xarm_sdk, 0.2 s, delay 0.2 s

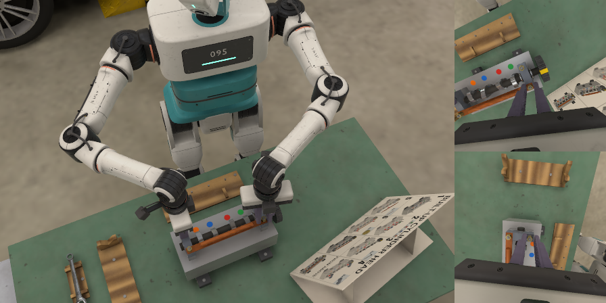R 523 -214 165, 1 0 -100, -100 -8 -1, 20. L 550 16 167, 0 0 -100, 12 99 0, 20. Base. Camera 1039 -197 1342, -52 12 -84, 26 96 -2
right.set_servo_cartesian([522.7, -213.6, 164.6, -179.7, -0.3, -85.6])
right.set_gripper_position(133)
left.set_servo_cartesian([550.3, 15.7, 167.0, 180.0, -0.1, 173.1])
left.set_gripper_position(133)
base.move(0.0, 0.0, 0.0)

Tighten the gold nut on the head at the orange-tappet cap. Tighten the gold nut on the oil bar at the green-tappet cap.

right.set_servo_cartesian([523.2, -213.9, 164.6, -180.2, -0.4, -31.7])
left.set_servo_cartesian([550.3, 15.7, 166.8, 180.0, -0.1, 227.0])
